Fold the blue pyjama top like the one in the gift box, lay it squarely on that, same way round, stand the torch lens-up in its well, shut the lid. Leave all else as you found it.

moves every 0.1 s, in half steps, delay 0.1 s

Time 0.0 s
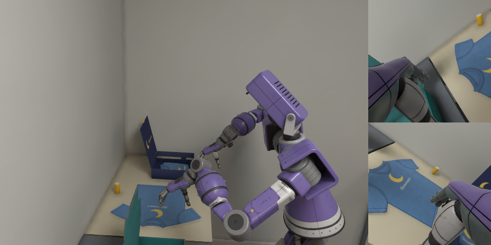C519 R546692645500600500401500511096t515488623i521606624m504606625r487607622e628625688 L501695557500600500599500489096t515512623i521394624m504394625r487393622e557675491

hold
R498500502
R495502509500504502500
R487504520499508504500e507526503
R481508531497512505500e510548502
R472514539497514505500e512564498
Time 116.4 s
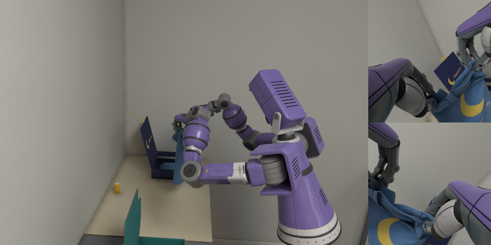C519 R521638665463593509411462527000t517542622i521557625m504558625r487553621e608659661 L508637637485591539567538436000t516457622i521442625m504443624r488446622e520652547

R502484516502488502500 L521484507504484499500e505484517
R502484514502488502500 L519484507504486501500e500478514
R502486514502488502500 L519486507502488502500e500474512
R502492512502488502500 L517492507502488500500e500478512
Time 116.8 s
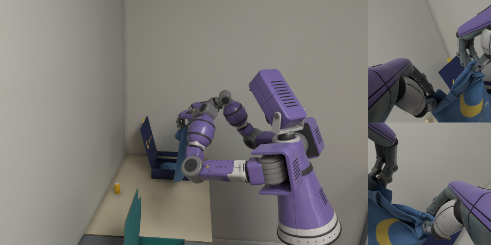C519 R521634668461592507410460518000t517542622i521557625m504558625r487553621e609657662 L511634639481590540573540445000t516457622i521442625m504443624r488446622e520648551

R502488512500490502500 L517488507502490500500e500476512
R502494510500492502500 L515494506502490500500e500480510
R501494508500494502500 L511494504502492500500e499480506
R501496506500494500500 L509494503502494500500e499482504
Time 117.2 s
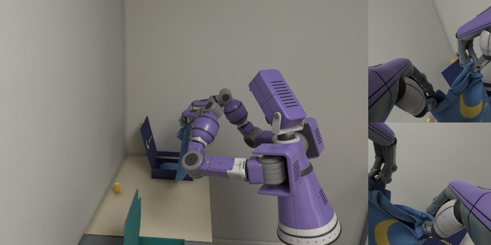C519 R521632671459591505409459512000t517542622i521557625m504557625r487553621e609655663 L515633640478589539577541451000t516457622i521442625m504443624r488446622e520644553

Le500490502
L502500500
hold
hold
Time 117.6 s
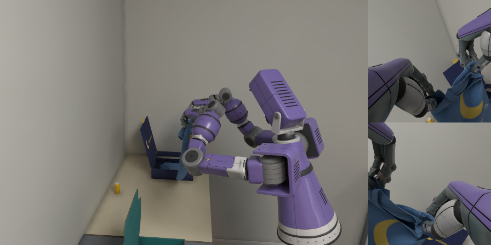C519 R521632671460591504409459510000t517542622i521557625m504557625r487553621e609655663 L516632640477589539578541453000t516457622i521442625m504443624r488446622e520643553

hold
hold
hold
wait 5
B502498500
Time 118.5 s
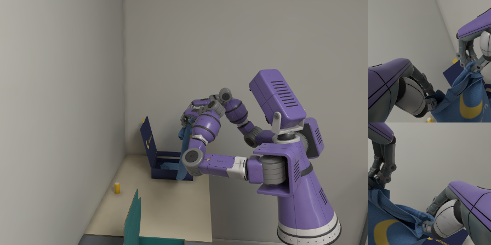C519 R521632671460591504409460510000t517542622i521557625m504557625r487553621e609655663 L516632640478589539578541453000t516457622i521442625m504443624r488446622e520643553

B505494501
B510490503
B515485504
B519480505
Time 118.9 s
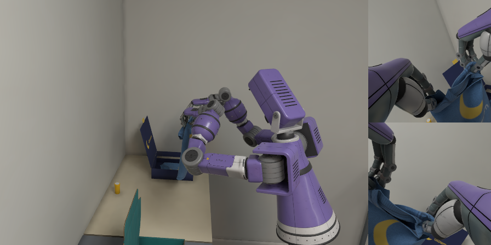C519 R520632674460591504409459509000t517542622i521557625m504557625r487553621e609655666 L515632643477589539578541453000t516457622i521442625m504443624r488446622e520643555

B522476506
B525472508
B528469509
B531467509
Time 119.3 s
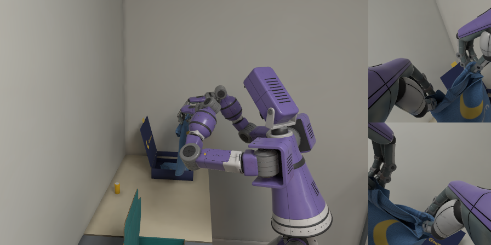C519 R515632688460591503409460507000t517542622i521557625m504557625r487553621e603655683 L510632657476589539579541455000t516457622i521442625m504443624r488446622e517643570

B534465509
B535463510
B536461511
B536461511
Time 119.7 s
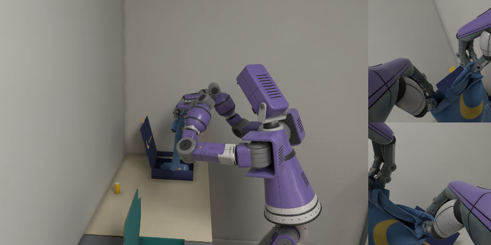C519 R508632706460591501409460505000t517542622i521557625m504557625r487553621e596655703 L504632675475589538581541457000t516457622i521442625m504443624r488446622e513643588

B537461510
B536462510
B536462510
B534464510
